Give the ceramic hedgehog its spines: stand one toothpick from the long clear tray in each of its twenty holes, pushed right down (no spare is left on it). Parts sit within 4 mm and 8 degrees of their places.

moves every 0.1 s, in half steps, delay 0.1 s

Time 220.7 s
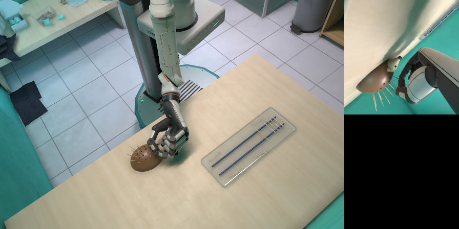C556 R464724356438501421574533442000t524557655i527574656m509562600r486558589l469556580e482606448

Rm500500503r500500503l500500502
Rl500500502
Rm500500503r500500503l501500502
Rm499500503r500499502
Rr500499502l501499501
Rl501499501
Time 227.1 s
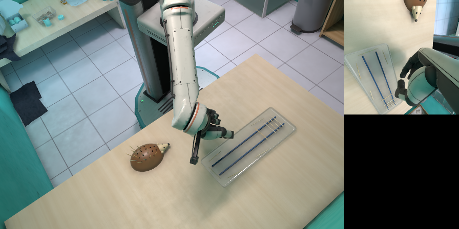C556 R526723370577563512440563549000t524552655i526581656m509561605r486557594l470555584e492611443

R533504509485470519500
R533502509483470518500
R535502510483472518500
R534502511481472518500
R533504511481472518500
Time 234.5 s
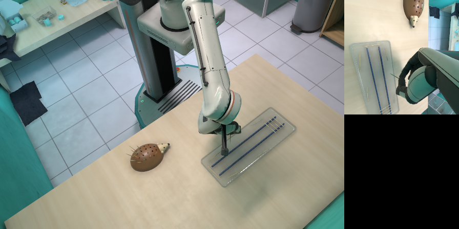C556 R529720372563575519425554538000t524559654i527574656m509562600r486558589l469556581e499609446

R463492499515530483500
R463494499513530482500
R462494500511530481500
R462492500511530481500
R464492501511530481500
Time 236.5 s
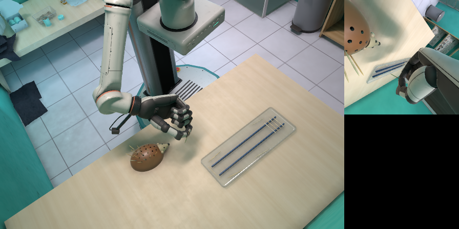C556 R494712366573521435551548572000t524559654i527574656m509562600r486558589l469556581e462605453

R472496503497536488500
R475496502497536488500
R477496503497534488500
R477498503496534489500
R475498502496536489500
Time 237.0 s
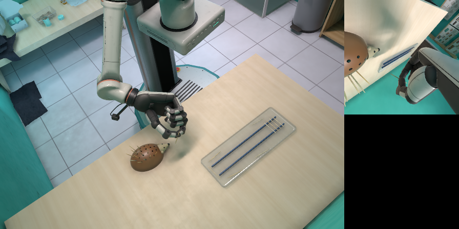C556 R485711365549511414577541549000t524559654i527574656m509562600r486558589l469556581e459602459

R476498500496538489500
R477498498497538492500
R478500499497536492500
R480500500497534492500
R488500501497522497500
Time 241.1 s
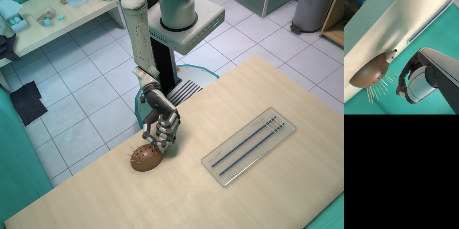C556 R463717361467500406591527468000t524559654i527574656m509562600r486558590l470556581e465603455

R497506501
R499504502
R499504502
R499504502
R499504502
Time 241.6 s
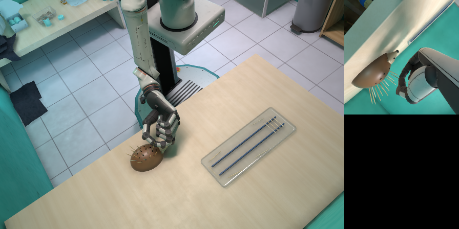C556 R463719361466500406590527467000t524559654i527574656m509562600r486558590l469556581e464604454

R499504502
R499504502
R499504502
R499504502
R500504500
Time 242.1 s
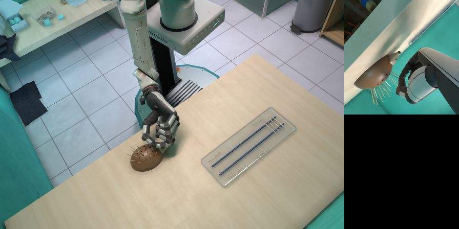C556 R462720361466500406590527467000t524559654i527574656m509562600r486558590l470556581e464605453

R498506499
R497506501
R497506501
R497506501
R497508501
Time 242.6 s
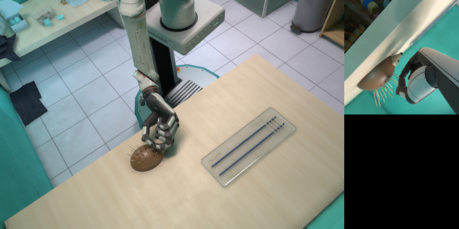C556 R462722361466500406590527467000t524559654i527574656m509562600r486558590l469556581e463607452

R497506501
R499506502
R499506502
R499504502
R501498503
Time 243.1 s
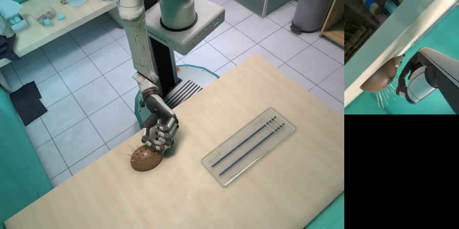C556 R461724361466500406590527467000t524559654i527574656m509562600r486558590l470556581e462609450

R502496501
hold
hold
hold
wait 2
Rt500501499i500499499
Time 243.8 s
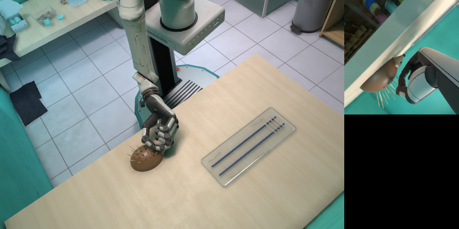C556 R461724361466500406590527467000t524559654i527574656m509562600r486558590l470556581e462608451

Rt500499500i500501500
hold
Rt500498500i500502500
R499500502t500497500i499503500
Rt500495500i499505500m500500501r500500501l500500501
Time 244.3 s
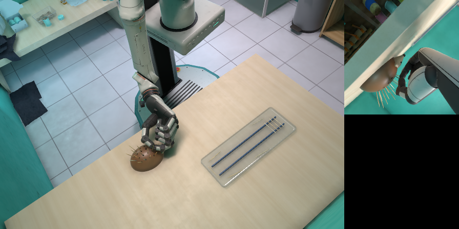C556 R461724361466500406590527467000t524558654i527576656m509562600r486558590l469556581e462608451

Rm500500503r500500503l500500502
Rl500500502
Ri500501501m499500503r500500503l501500502
Rt500499500m499500503
Rl501499501
hold
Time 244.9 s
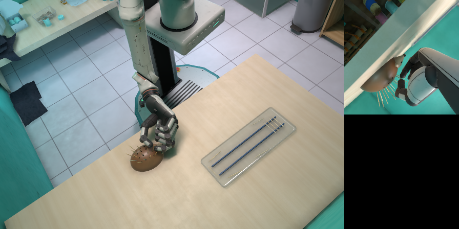C556 R461724361466500406590527467000t524553654i526581657m509562605r486557593l470556584e462609450

R502494501
R504490502
R507482503
R510470502
R512460503
R512460503
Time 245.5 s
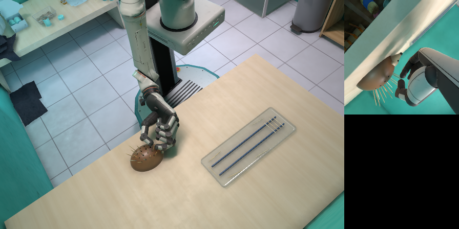C556 R462721361466500406590527467000t524553654i526581657m509562605r486557594l470555584e464605453

R517466506500490500500
R523472508499476502500
R525482512501468503500
R526490510504464502500
R525496507503462503500
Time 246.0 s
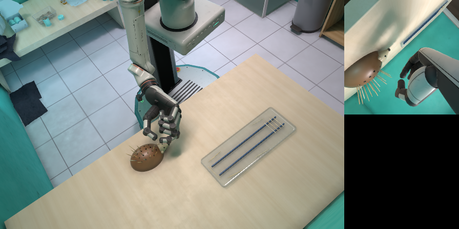C556 R468713363480500402594528481000t524553654i526581657m509562605r486557594l470555584e464599460

R523498508503462503500
R523500508505462504500
R525500507504460506500
R525500507504462506500
R525502507504462506500
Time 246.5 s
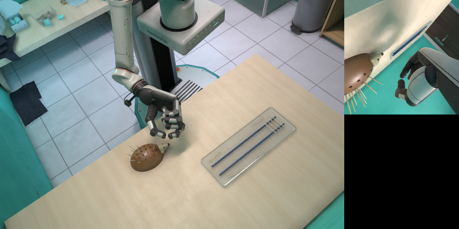C556 R477712365515504401593532516000t524553654i526581657m509562605r486557594l470555584e459600461

R526502505505462509500
R525502503505462509500
R527500504503464508500
R529502504502464510500
R529502504503464512500
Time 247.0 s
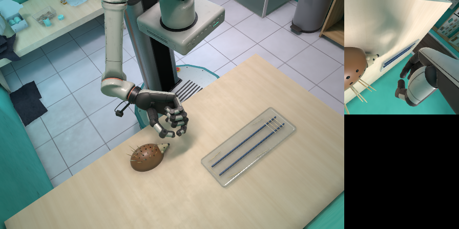C556 R485713367547510412580537547000t524553654i526581657m509562605r486557594l470555584e458603458

R527502504503464512500
R530502503503464512500
R530502503503464512500
R530500503500464513500
R531502503500464513500
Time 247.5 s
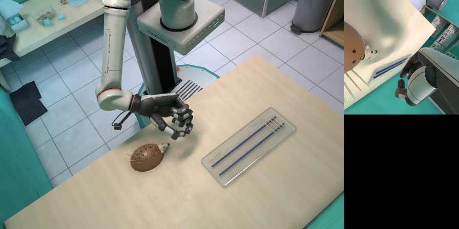C556 R494714369572519433555544571000t524553654i526581657m509562605r486557594l470555584e461606453

R534502502500466515500
R532502502500466515500
R531502503500466515500
R532502502497466516500
R534500502497468516500
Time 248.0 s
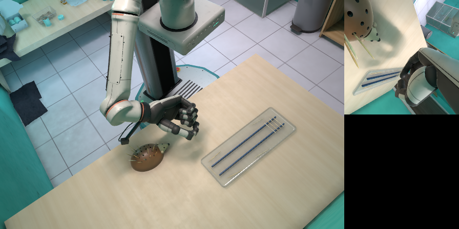C556 R503716371586531460522549584000t524553654i526581657m509562605r486557594l470555584e467610447

R536500503497468516500
R536502503494468517500
R536502503494468517500
R535502505494468517500
R535502505492468518500
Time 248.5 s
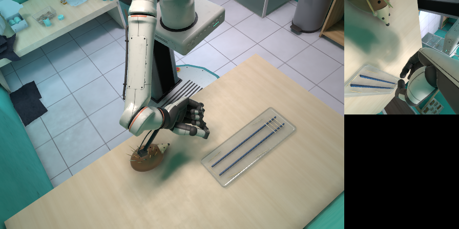C556 R512718373589543486488553584000t524553654i526581657m509562605r486557594l470555584e476612443

R535502505492470518500
R537502506492470518500
R540502505490468517500
R540502505489470519500
R537502506489470519500
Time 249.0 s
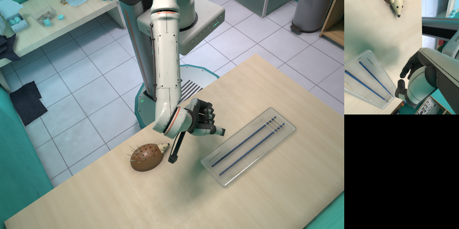C556 R522719375581558508455555571000t524553654i526581657m509562605r486557594l470555584e487613442

R536502508488470517500
R538502509486470516500m499500500
R540502509485470517500
R528502506488480512500
R512500503493492506500i501500500
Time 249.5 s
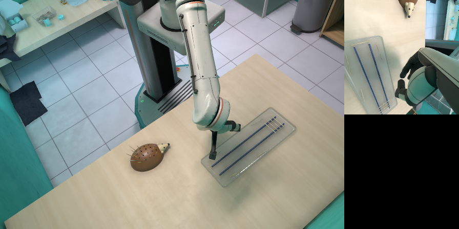C556 R531722377566572522428552547000t524553654i526581657m508562605r486557594l470555584e499611444

hold
R499496502500500500500
hold
hold
R511500505497492503500
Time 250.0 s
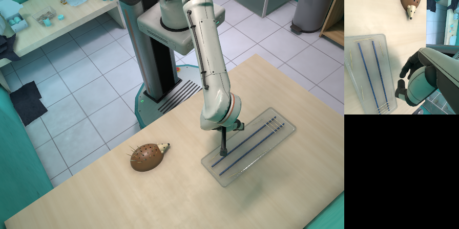C556 R532722377563574522425551543000t524553654i527581657m508562605r486557594l470555584e501610445

R525502507489480510500i499500500
R537504510484472515500
R539504511482472516500m501500500
R537506510482472516500
R536504512483470514500
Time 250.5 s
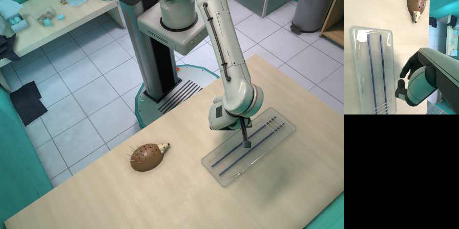C556 R539724378552582525415547523000t524553654i526581657m508561605r486557594l470555584e507608449

R539504511481470513500
R539506511479472512500
R538506513480472511500
R536508512480472511500
R536508512478472510500
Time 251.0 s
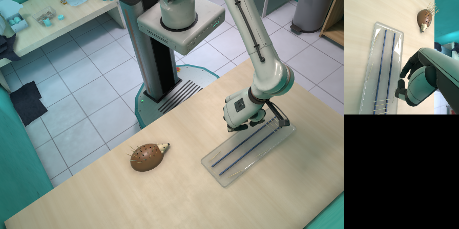C556 R548726381535591522408538490000t524553654i526581657m509561605r486557594l470555584e516603457

R538508513478470510500
R537510515478470510500
R537512515477470507500
R535512514477472507500
R535514514478472505500
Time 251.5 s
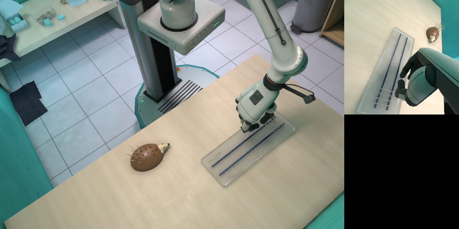C556 R558730383522597511413525458000t524553654i526581657m509561605r486557594l470555584e522599465

R532520512480472506500
R529526513480474504500
R521522512486482502500
hold
hold
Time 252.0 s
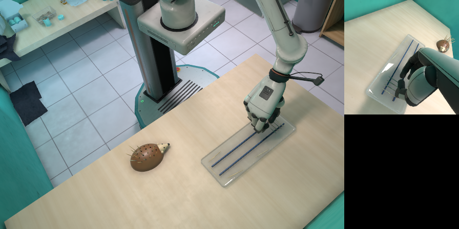C556 R566736386516599499425511435000t524553654i526581657m509561605r486557594l470555584e527599470

hold
hold
hold
R496500500
hold
hold
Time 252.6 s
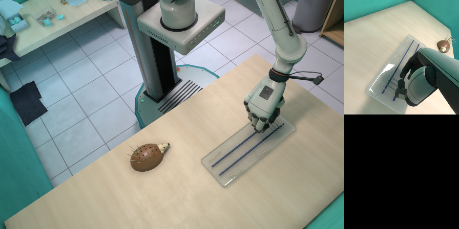C556 R566736386516599498425511434000t524553654i526581657m509561605r486557594l470555584e527599470

hold
R497504501
R498510504
R498514504
R498514504
